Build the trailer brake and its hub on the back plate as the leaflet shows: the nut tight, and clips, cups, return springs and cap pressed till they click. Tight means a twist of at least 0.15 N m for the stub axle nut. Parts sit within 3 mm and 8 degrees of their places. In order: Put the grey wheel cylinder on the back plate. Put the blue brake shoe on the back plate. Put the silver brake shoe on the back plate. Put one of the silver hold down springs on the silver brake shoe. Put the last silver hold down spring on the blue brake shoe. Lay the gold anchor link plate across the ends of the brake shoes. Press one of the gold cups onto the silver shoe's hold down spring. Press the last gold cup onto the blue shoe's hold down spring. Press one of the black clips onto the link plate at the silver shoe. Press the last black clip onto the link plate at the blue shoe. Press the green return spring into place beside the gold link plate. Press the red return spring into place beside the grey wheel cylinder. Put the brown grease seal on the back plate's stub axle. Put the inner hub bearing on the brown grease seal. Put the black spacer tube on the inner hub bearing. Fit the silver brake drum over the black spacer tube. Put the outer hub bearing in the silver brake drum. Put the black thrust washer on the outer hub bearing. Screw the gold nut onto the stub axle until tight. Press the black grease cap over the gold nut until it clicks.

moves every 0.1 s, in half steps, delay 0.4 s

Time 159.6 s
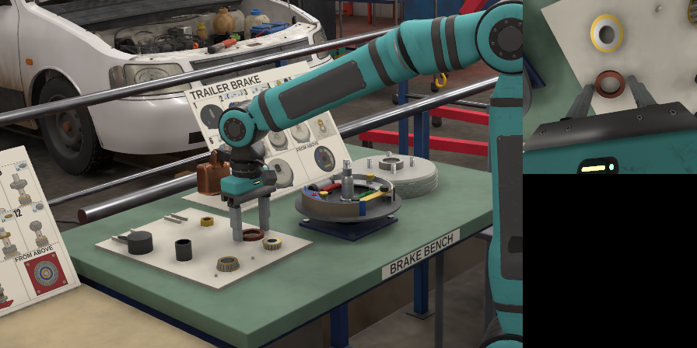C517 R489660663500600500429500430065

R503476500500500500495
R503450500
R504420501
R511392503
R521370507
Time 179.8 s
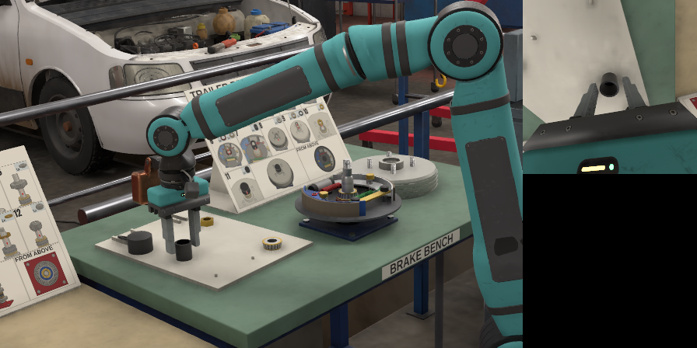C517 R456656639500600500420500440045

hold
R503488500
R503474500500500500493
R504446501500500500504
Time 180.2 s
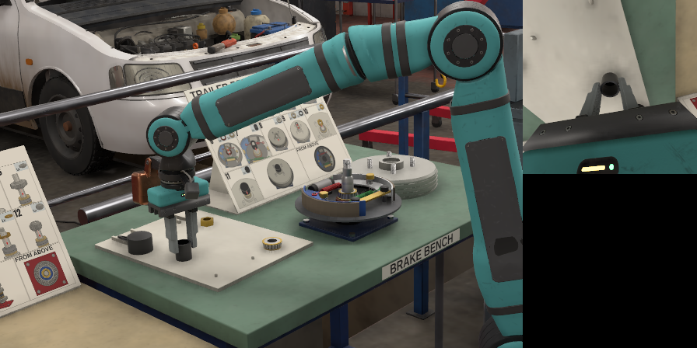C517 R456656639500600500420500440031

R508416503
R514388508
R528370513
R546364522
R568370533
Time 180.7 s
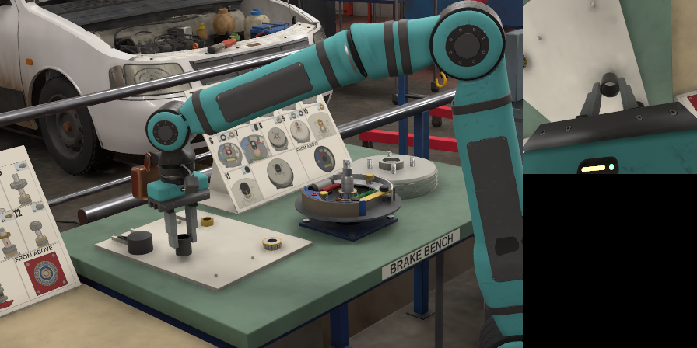C517 R457652639500600500420500440031

R589386542
R608408553
R623432560
R632454564
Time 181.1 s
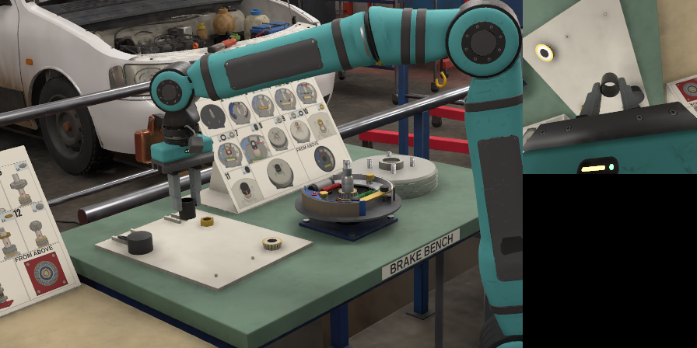C517 R462631642500600500420500440031

R638472566
R640486567
R641494568
R641498568
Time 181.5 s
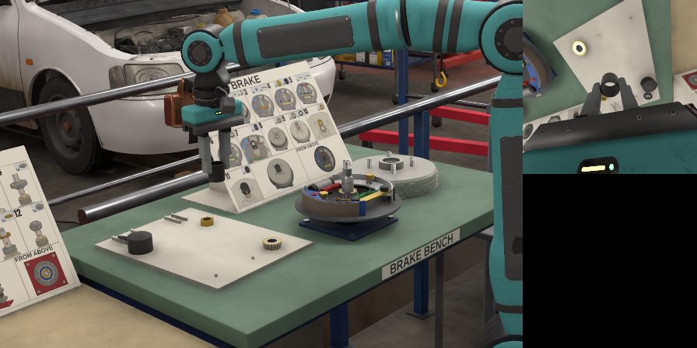C517 R480618651500600500420500440031

R641498568
R641500568
R642500567
R641500568
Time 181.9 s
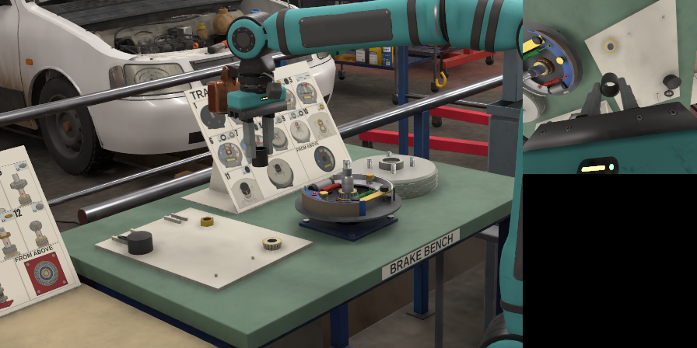C517 R501617661500600499420499440031

R633500562501498498500
R620502557
R594508545
R563518530
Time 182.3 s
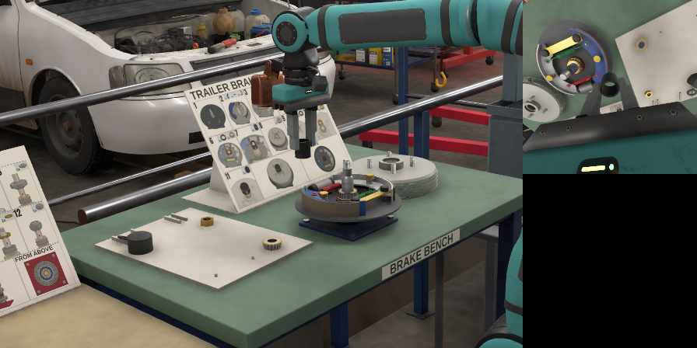C517 R520617671499600499420499440031

R535522517
hold
hold
hold
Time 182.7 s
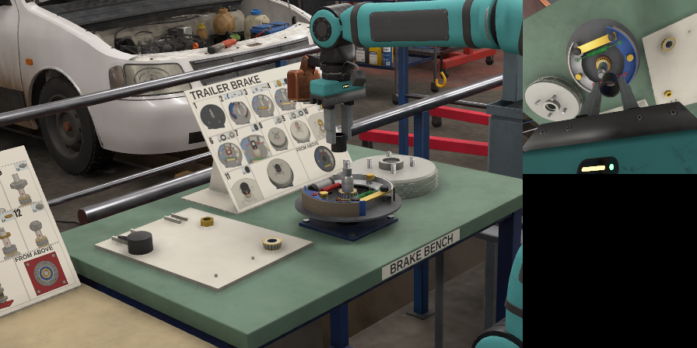C517 R537617679499600499420499439031

hold
hold
R501502498
R501506498
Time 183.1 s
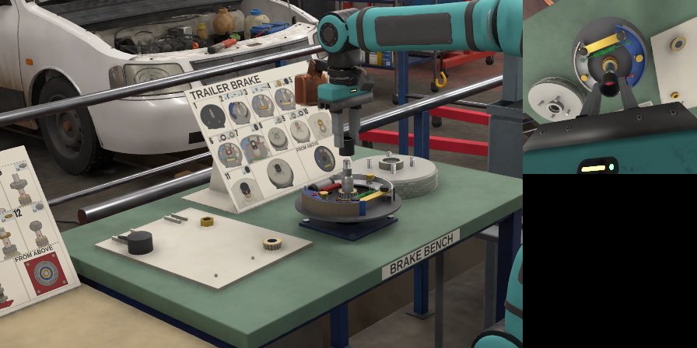C517 R540620681500600500421500439031

R501514496
R501522496
R501532498
R501538498
R501544498
R501548498
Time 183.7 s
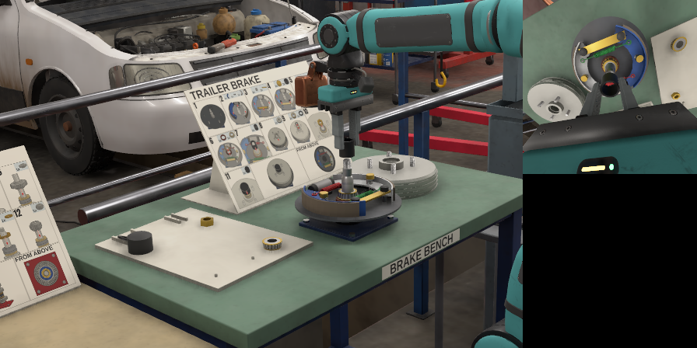C517 R540621681500600500421500439031

R501546498
R501544498
R501540498
R501534498
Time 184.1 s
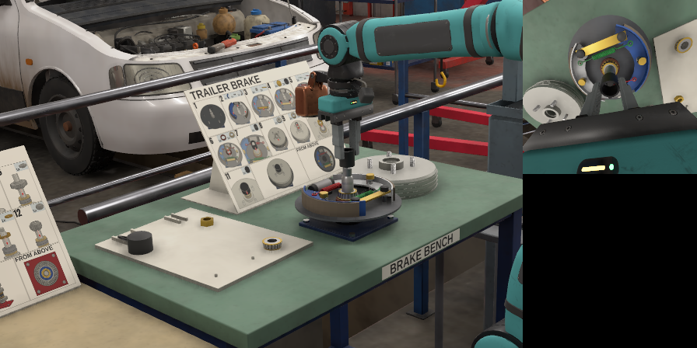C517 R540628680500600500421500439031

R503528500
R503522500
R501516498
R501512498
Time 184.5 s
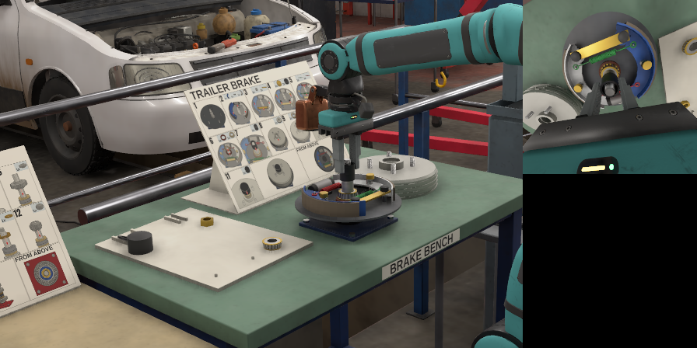C517 R540634680500600500421500439031

R501508498
R501506498
R501504498
hold
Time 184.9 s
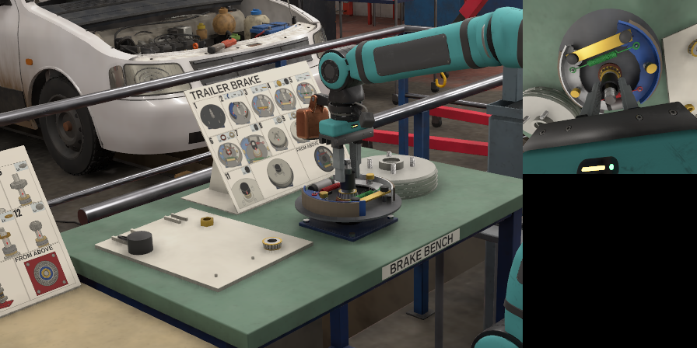C517 R540639680500600500421500439031

hold
R501498498
hold
hold
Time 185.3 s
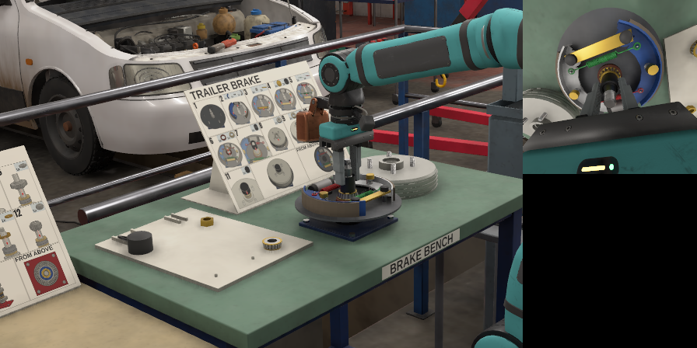C517 R540640680500600500421500439031

hold
R501498498500500500510
R501498498500500500507
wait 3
R501488498
R503474500
R502444501
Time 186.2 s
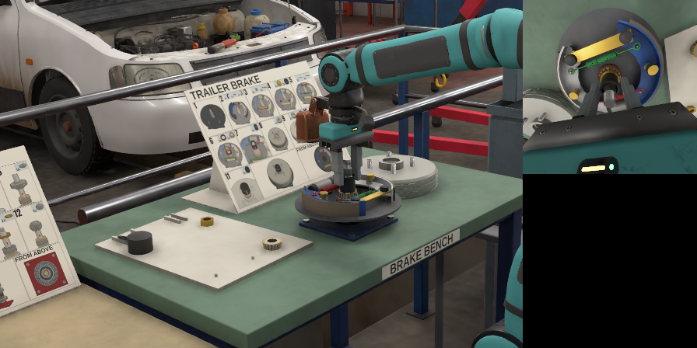C517 R540640680500600500421500439038

R502414501500500500508
R509392514
R521386536500498500509
R538408569
R553442599500496500509
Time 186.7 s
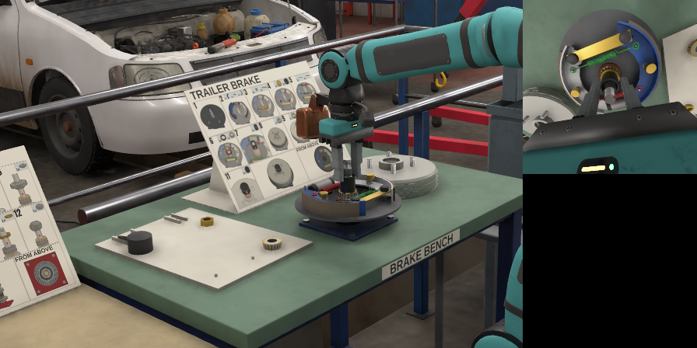C517 R540635680500600500421500439040

R564474620500496500500
R570490631500494500507
R574496635500494500500
R576498635501494498500
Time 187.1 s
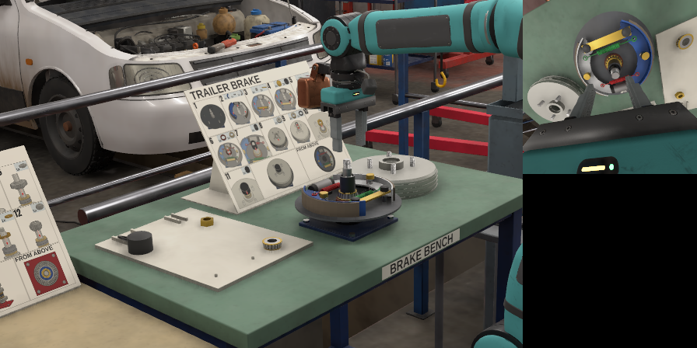C517 R543619687500600500421500439064

R575500636501494498500
R574500637501494498500
R572508634501494498500
R571520632501494498500
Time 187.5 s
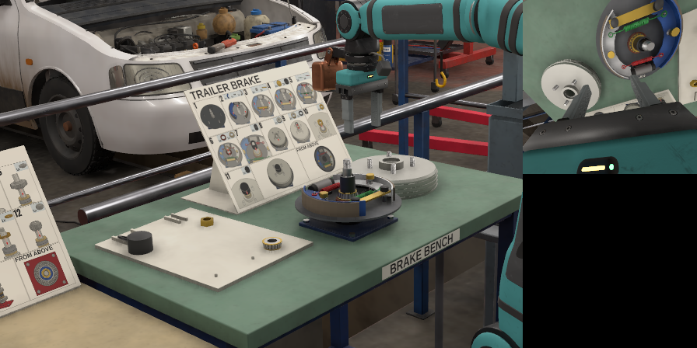C517 R552617704499600499423499437071

R560552608
R544588577501496499500
R526608542
R512610519
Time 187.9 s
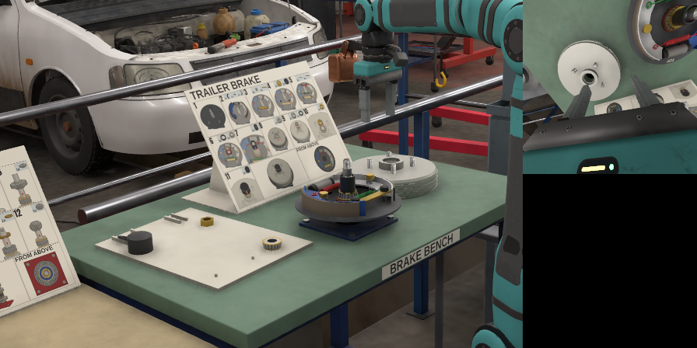C517 R563617725499600499425499434071

R506590505
R503568500
R500540497
R500520497
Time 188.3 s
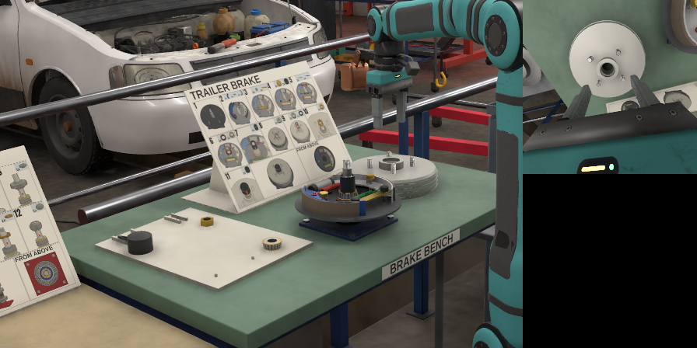C517 R571630740500600499426499433071

hold
hold
hold
hold
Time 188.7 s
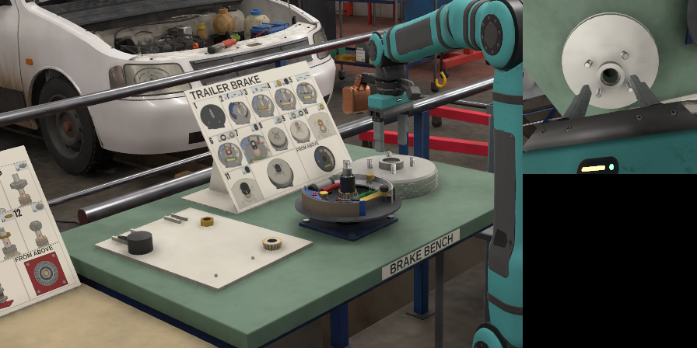C517 R571641741500600499426500432071

hold
hold
R501498496
R500498494
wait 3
R501504499
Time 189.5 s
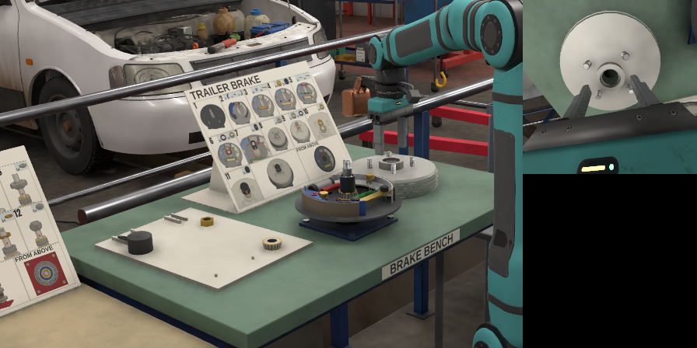C517 R571642741500600499426500432071

R501512499
R500524497
R500534497
R500538497501500501500
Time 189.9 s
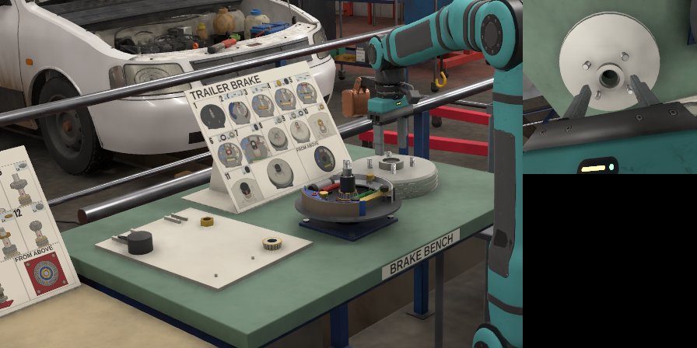C517 R571642740500600500426500432071

R501536499
R503528497
R501518499
R500510497
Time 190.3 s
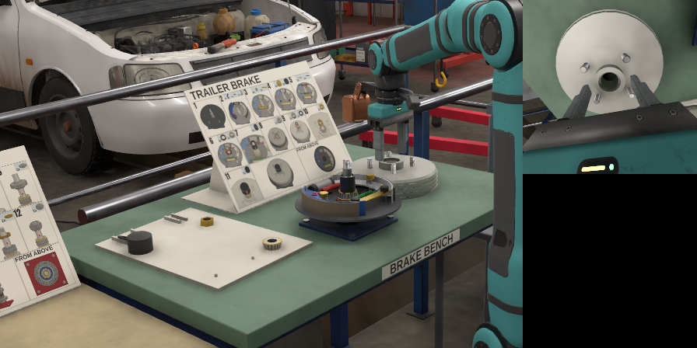C517 R571647740500600500426500432071

R500504497
hold
hold
R501498499500500500460
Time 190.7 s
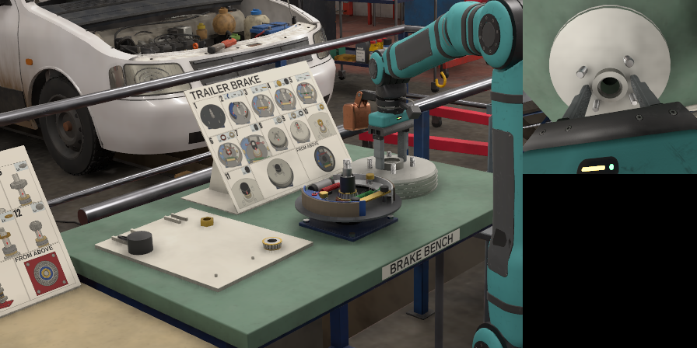C517 R571651740500600500426500432071

R500498497500500500460
R500498497500500500460
R500498497500500500490
R500492497500500500490
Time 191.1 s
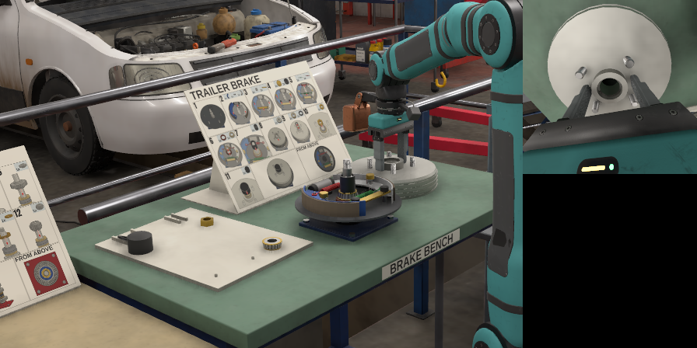C517 R571651740500600500426500432058

R500484497500500500490
R500468497
R501448499
R503422497
R503394497
R501378499
R501368499
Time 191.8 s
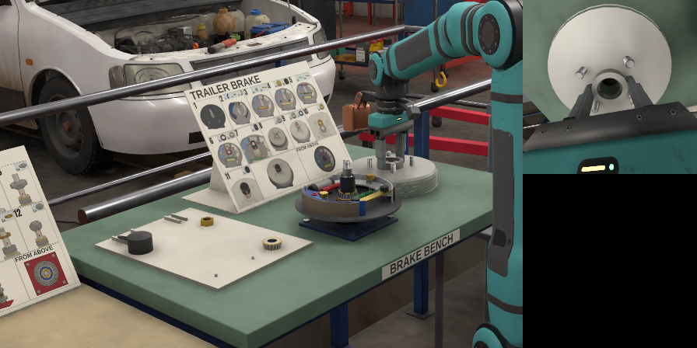C517 R571649740500600499426499432058

R497366494
R494368486
R485376470
R475388447501498501500
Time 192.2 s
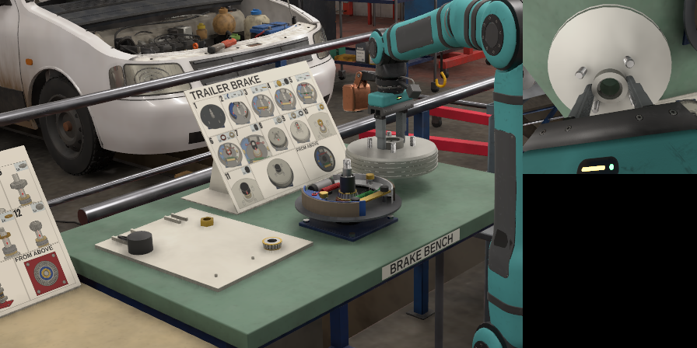C517 R571634740500600499426499432058

R464410424
R453436406
R448460394501498499500
R444476390
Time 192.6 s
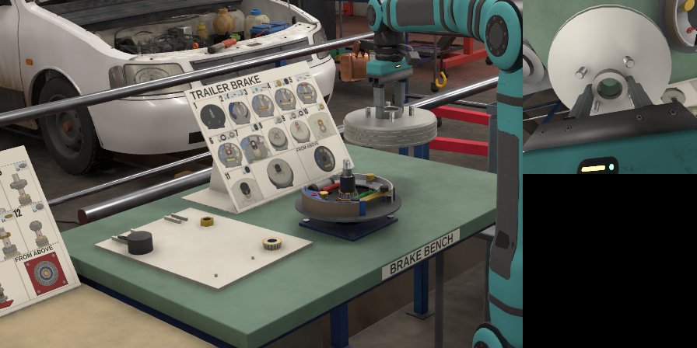C517 R570618738500600499426499432058

R444484387500496500500
R444488387
R443488386
R443488385
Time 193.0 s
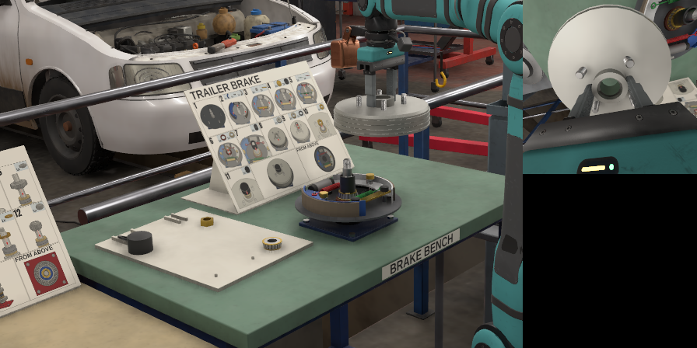C517 R562609722500600500427500432058

R442488387500498500500
R444490385
R445490389
R449492395
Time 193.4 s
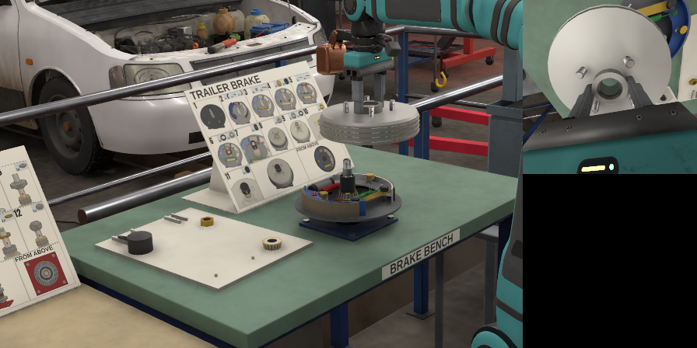C517 R553609705500600500428500431058

R456504413499498501500
R471526438
R484544465
R493554485
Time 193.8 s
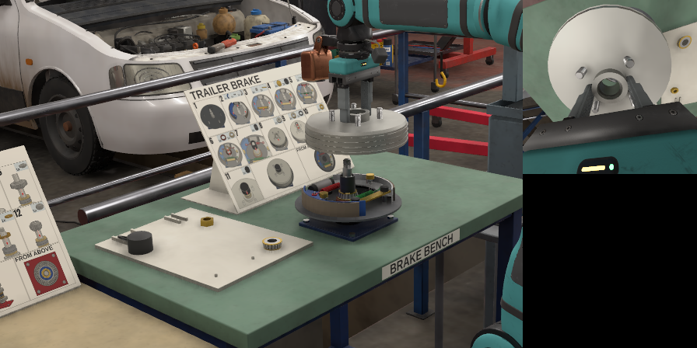C517 R545609690500600500428500430058

R497550492
R500542494
R501530496
R503520497
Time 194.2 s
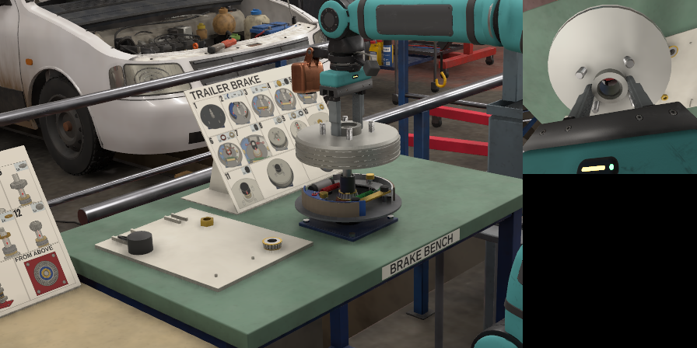C517 R540616681500600500429499430058

R501510499
hold
hold
hold
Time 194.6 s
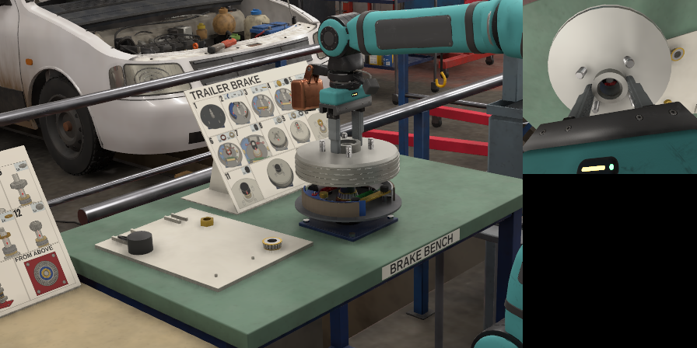C517 R540623680500600499429499430058

hold
R501490499
R501494499
R501498499
R501502499
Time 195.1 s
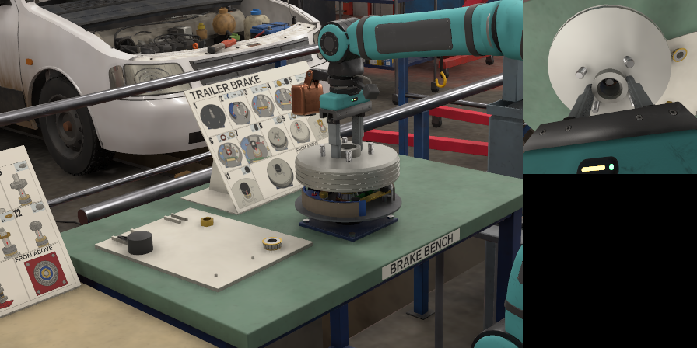C517 R540625680500600499429499430058

R501504499
R501506499
R501506499
R501504499
R501504499
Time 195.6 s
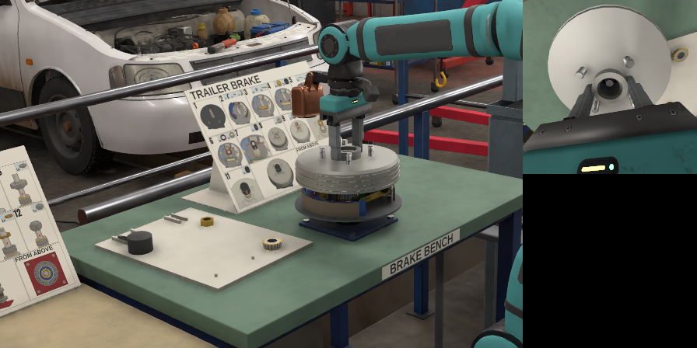C517 R540626680500600499429499430058

R501504499
R501506499
R501506499
R501506499
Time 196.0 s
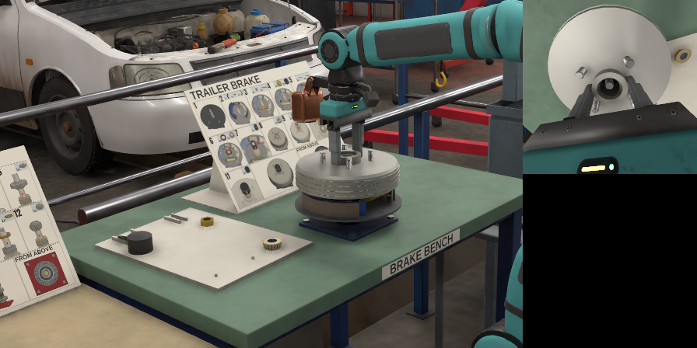C517 R540628680500600499429499430058

R501504499
R501504499
R501504499
R501506499
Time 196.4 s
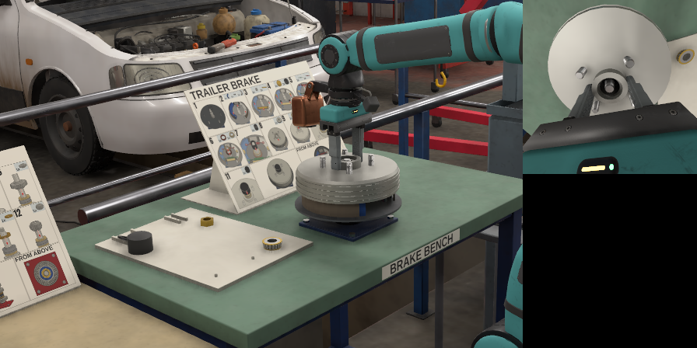C517 R540631680500600499429499430058

R501506499
R501506499
R501504499
R501504499
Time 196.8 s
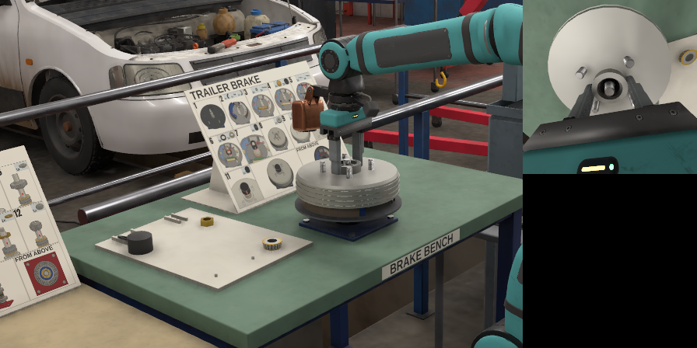C517 R540633680500600499429499430058

R501504499
R501502499
R501500499
hold
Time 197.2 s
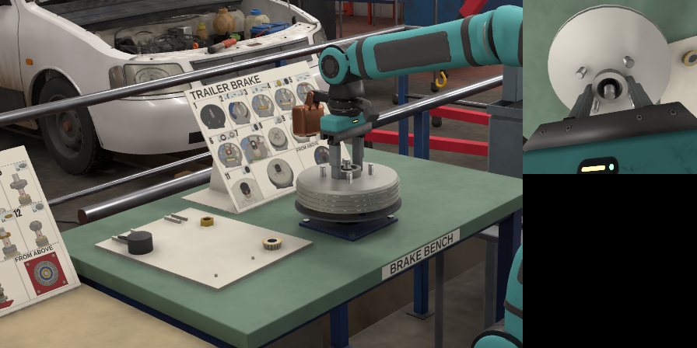C517 R540636680500600499429499430058

hold
R501492499
hold
R501500499501500501510
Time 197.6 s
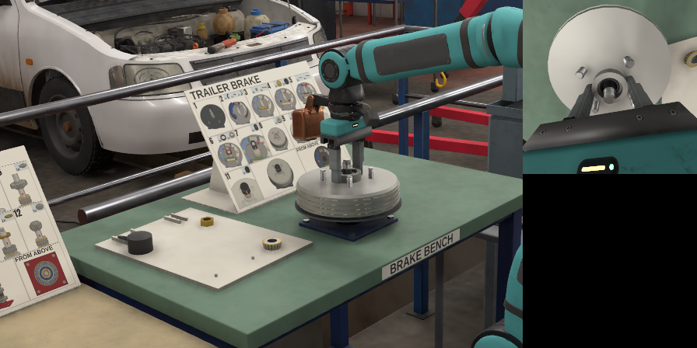C517 R540638680500600499429500430058

R501500499501500501506
hold
hold
R501498499
R501484499
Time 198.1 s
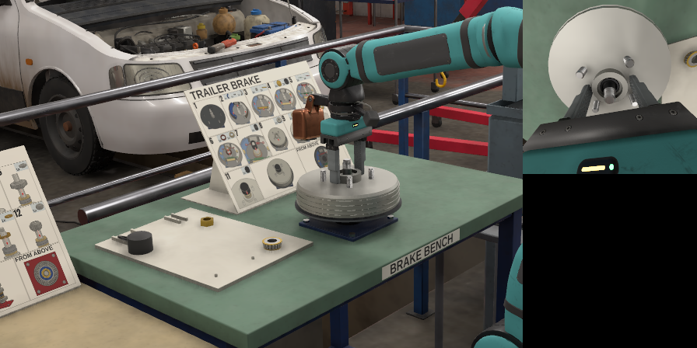C517 R540638680499600500429500430064

R501462499
R501432499
R497408494500500500496
R474402478
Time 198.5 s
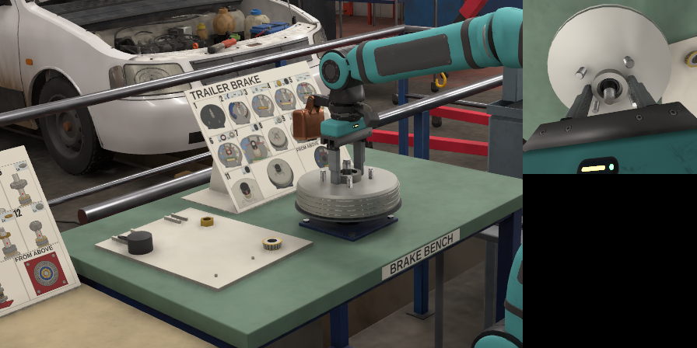C517 R540638680499600500429500430064

R447412457500500500496
R419440434
R399468417499500499497
R388486406
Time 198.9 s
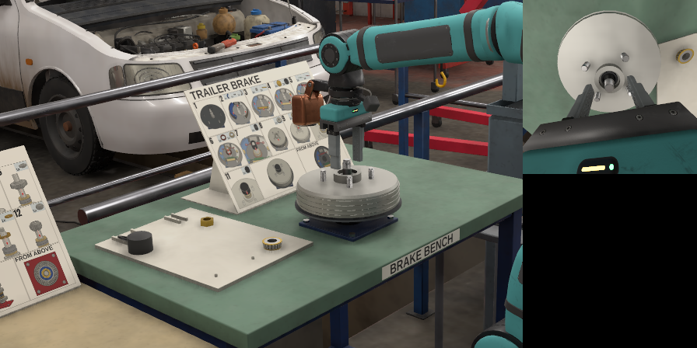C517 R539626679499600500429500430060

R382496400
R380502399
R383514402
R395544413
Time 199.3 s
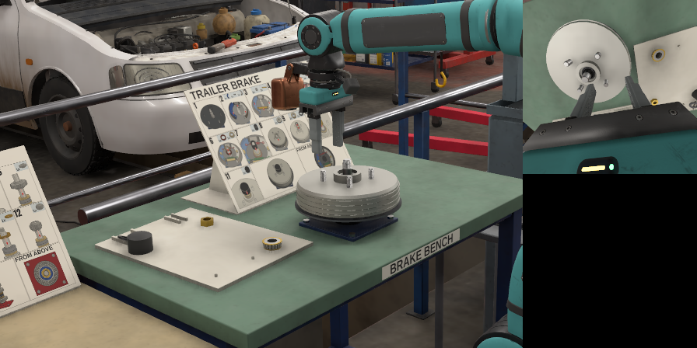C517 R528619670500600500429500430054

R413576429
R442610451
R469628472
R489628486
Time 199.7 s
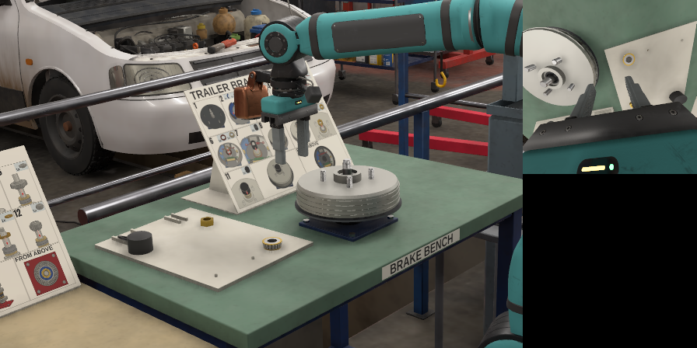C517 R509620656501600500429501430054

R497614494
R500588497
R501562499
R501536499501500501500
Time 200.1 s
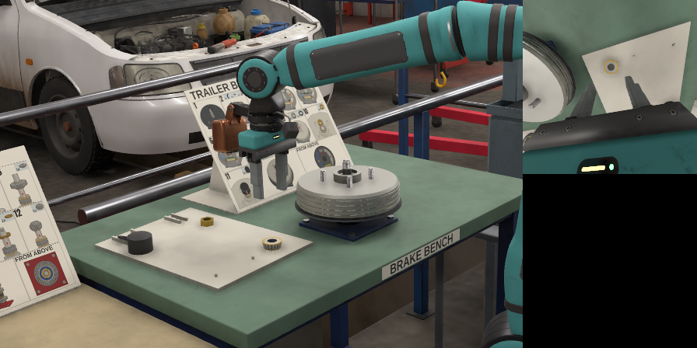C517 R500636648501600500429500430054

hold
hold
hold
hold
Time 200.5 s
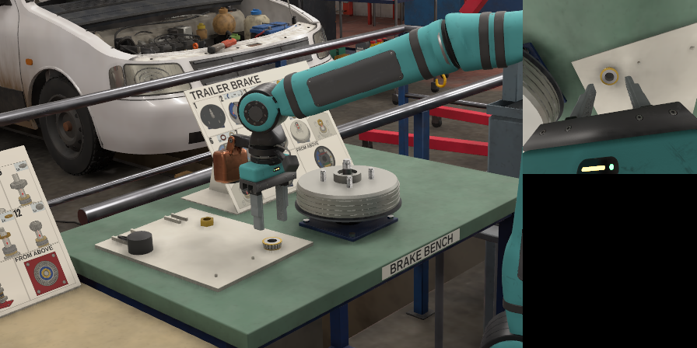C517 R499651648500600500429500430054

hold
hold
R501498501
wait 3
R503506500
R503516500
R503530500
R503536500
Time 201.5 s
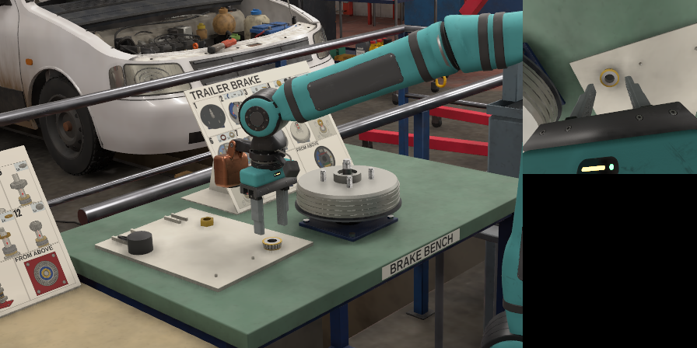C517 R499651648500600500429500430054

R503534500
R503526500
hold
hold
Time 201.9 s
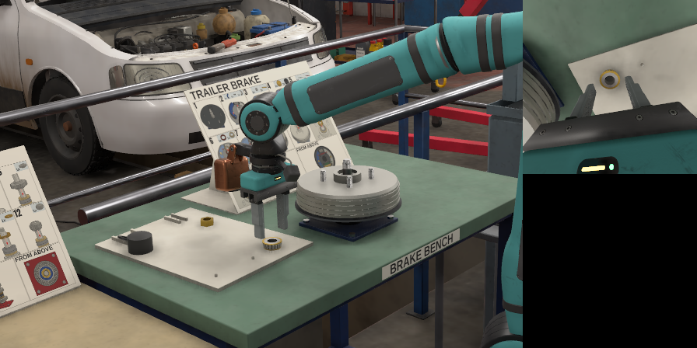C517 R499655648500600500429500430054

hold
R501500499500500500481
hold
hold
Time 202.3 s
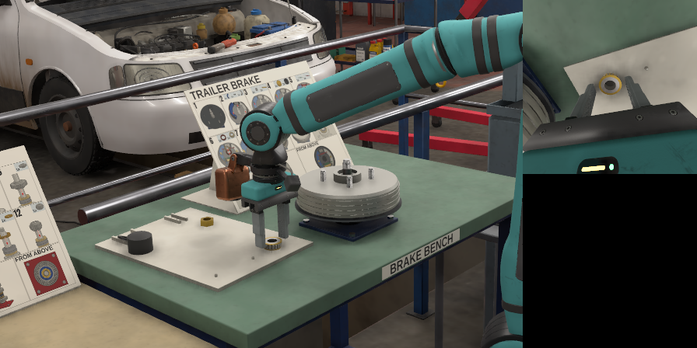C517 R500659648500600500429500430054

hold
R501496499
R503484500500500500494
R503466500
